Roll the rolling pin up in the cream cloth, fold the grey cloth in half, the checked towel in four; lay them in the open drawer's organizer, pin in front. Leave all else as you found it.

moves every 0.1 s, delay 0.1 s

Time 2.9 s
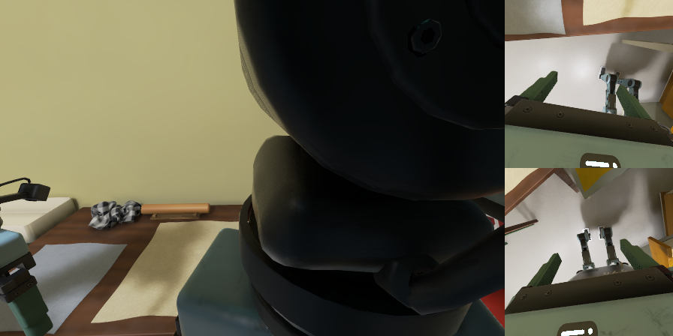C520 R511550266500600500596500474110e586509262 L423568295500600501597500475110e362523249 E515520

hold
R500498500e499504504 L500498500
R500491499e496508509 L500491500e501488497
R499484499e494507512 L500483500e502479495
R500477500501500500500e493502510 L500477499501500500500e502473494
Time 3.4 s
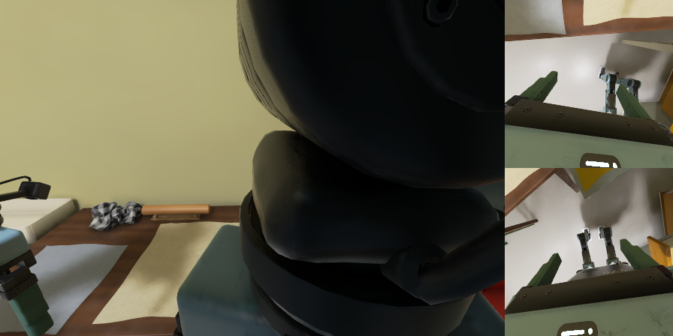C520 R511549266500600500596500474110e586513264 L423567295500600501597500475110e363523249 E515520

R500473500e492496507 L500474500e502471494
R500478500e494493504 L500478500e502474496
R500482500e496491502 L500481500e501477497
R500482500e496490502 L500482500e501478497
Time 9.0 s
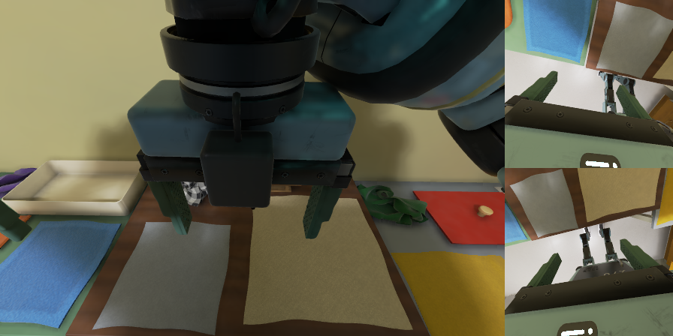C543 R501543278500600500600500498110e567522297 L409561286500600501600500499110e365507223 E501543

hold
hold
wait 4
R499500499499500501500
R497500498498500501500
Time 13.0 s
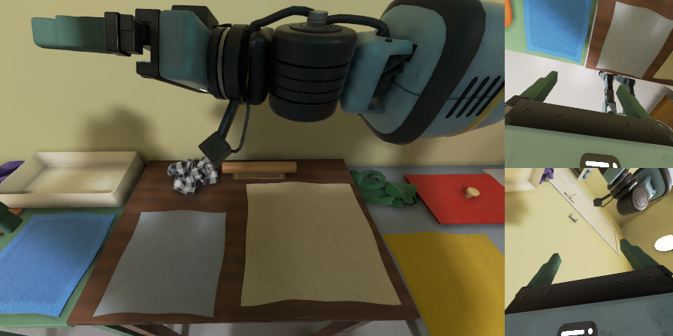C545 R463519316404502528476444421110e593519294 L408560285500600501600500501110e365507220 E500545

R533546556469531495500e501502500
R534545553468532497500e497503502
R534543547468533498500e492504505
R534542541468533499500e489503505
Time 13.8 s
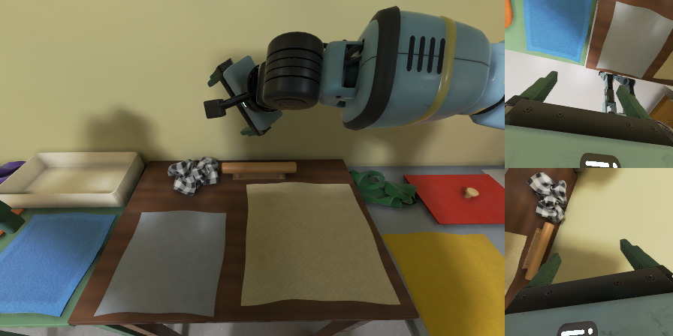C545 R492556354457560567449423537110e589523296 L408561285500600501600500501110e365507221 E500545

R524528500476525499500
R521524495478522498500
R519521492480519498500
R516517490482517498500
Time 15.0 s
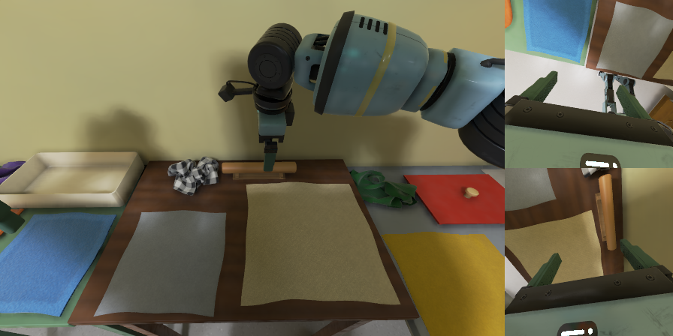C545 R511578346499598519499481598110e580528299 L408561285500600501600500501110e365507221 E500545

hold
R500500500
hold
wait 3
L499502500500500499500
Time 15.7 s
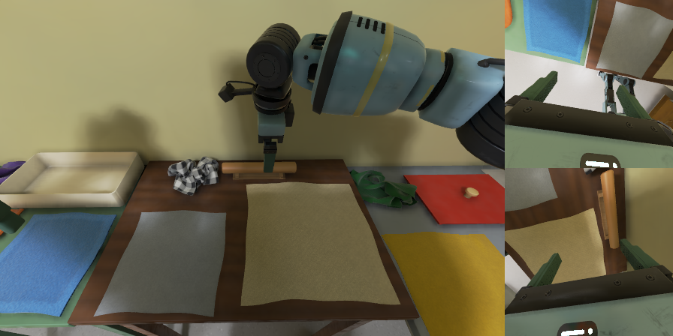C545 R512578346500598518501482598110e579528299 L408561285500600501600500501110e365507221 E500545

L499504500501500498500
L498506500501501497500
L498507499501501496500
L499509500501502495500e494517495
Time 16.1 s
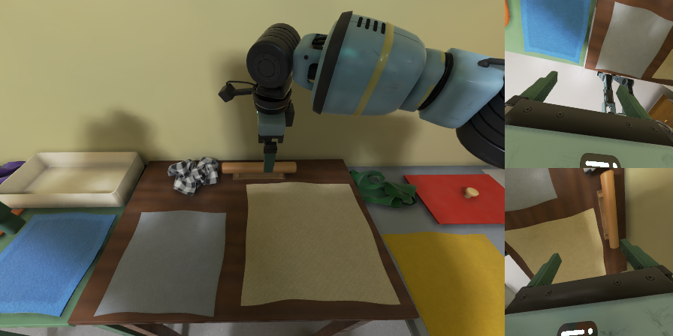C545 R512578346500598518501482598110e579528299 L408562285502600502600498500110e363510220 E500545

Re500498500 L500511500502503494500e495518495
L502513501502503494500
L504515502502504493500
L507518502502505492500e492530501
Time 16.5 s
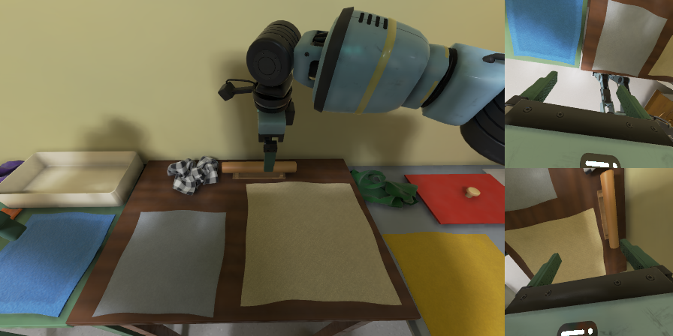C545 R512577345500598518501482598110e579526299 L407566285511599504599489496110e361517218 E500545

L511518504503507492500e492533503
L516518505503509492500e493533507
L520518506503510491500e495534511
L525518507504511491500e496533514
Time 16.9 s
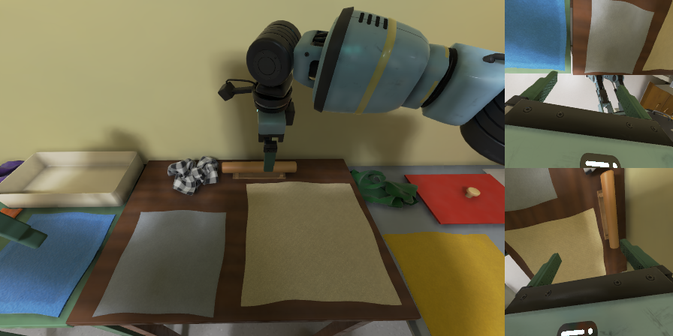C545 R512577345500598518501482598110e579526299 L412574286523597506596478486110e357531219 E500545

L530517508505513492500
L534516507505515493500e502531525
L537514507505517493500e505528529
L540511507506519494500e507522532
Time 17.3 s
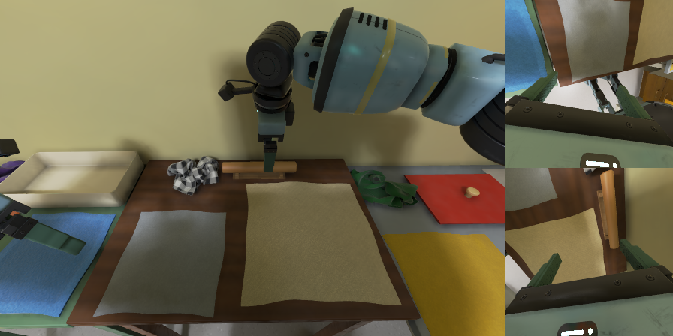C545 R512577345500598518501482598110e579527299 L424582289536593506588468466110e357545227 E500545

L542509505506520495500e510518536
L543508502506520497500e511513537
L543507500507520498500e513509537
L542505499507521499500e515505538
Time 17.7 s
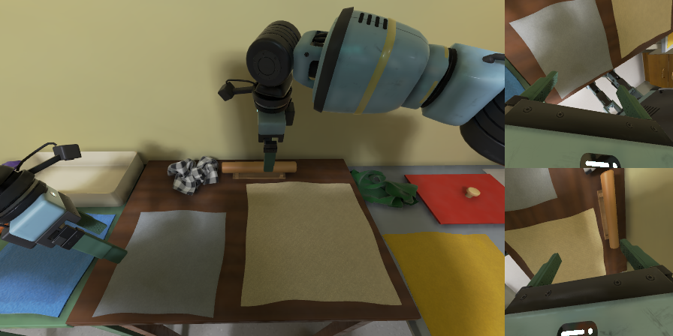C545 R512577345500598518501482598110e579526299 L445586292544590502570467436110e362554246 E500545

L539505497507521500500e518500538
L536505495507521502500e517495536
L532505493507520503500e520491535
L528505492507519504500e520488532
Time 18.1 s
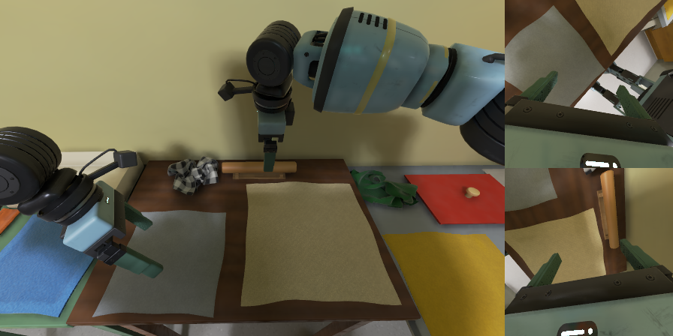C545 R512577345500598518501482598110e579527299 L461589290542591497546476415110e370553263 E500545

L523505492507518505500e520485529
L519506493507517506500e519483526
L515506493506516506500e517482522
L511506494506514505500e515482517
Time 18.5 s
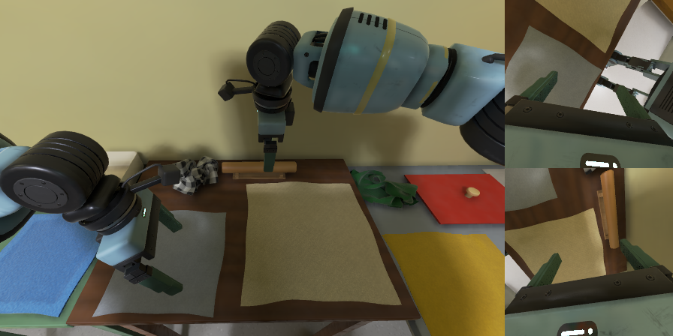C545 R512577345500598518501482598110e579527299 L470591288534594496526487404110e377548272 E500545

L508506495505512505500e515484515
L506505496505511505500e514485513
L504504497504509505500e511485510
L502503498503507504500e509488507
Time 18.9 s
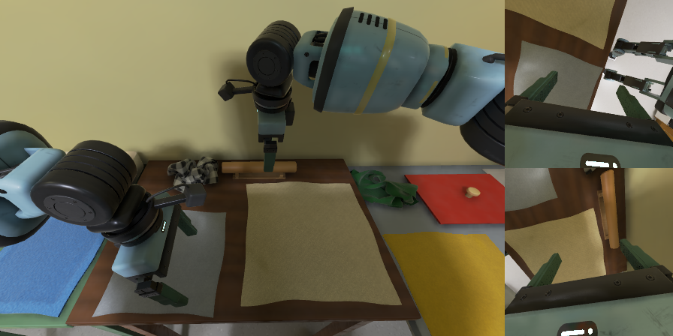C545 R512577345500598518501482598110e579526299 L474593285525597499506497400110e384539280 E500545

L501503498502505503500
L501502499501503502500
hold
L500500500e500496500
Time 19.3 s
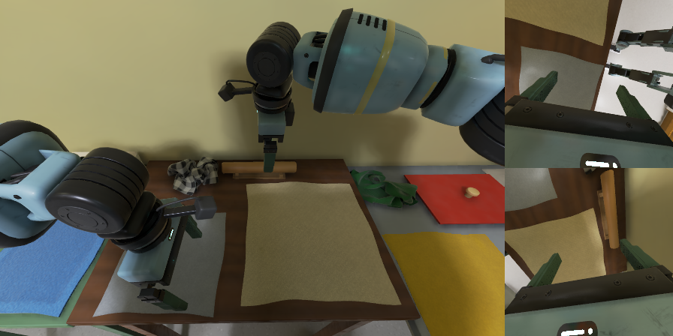C545 R512577345500598518501482598110e579527299 L475595285521598500500500400110e386538282 E500545

hold
hold
hold
R500505505500500500460 L500500500500500500460
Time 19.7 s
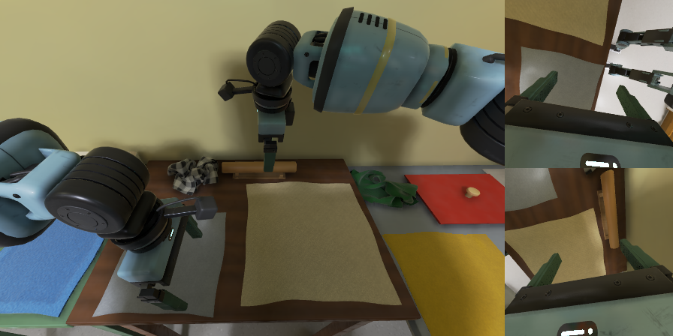C545 R512577345500598518501482598110e579526299 L475594285521598500499500400110e386536282 E500545

R499512512501500500460 L500500500500500500460
R497521521502500500468 L500500500500500500460
R496528528502500500500 L500500500500500500460
R496533532503500500500 L500500500500500501471
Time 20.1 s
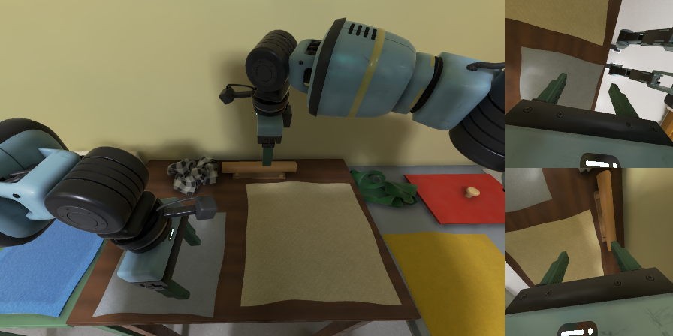C545 R511582350500598519501481598072e577530300 L475594285521598500499500400071e386536282 E500545

R496534534503500500500
R496533534503500500500e476518502
R496531531504500500500
R496523524
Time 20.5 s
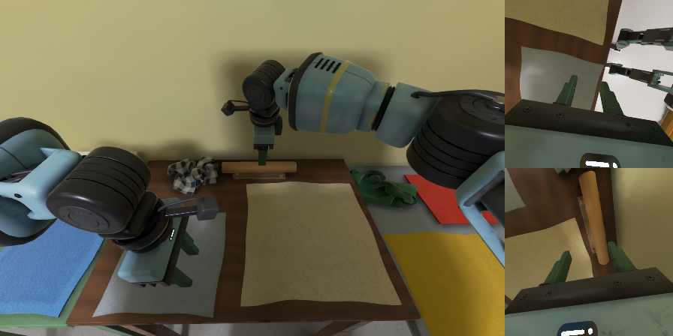C545 R510596364500598522501478597068e567538301 L475594285520598500499500400042e387536282 E500545

R497515516
R499507508
hold
R500500500501500500500
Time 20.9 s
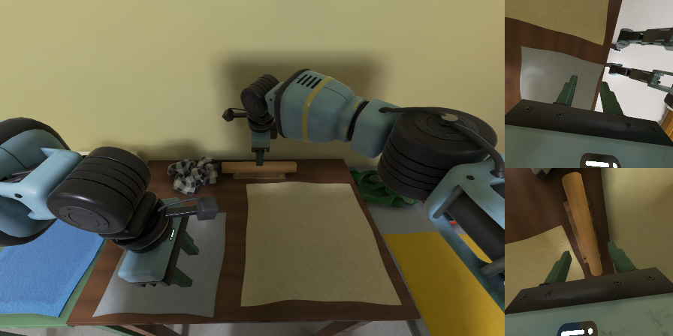C545 R509603372501597525501475597068e560543301 L475595285520598500499500400042e387536282 E500545

hold
hold
R500507502
R500515503500499500500
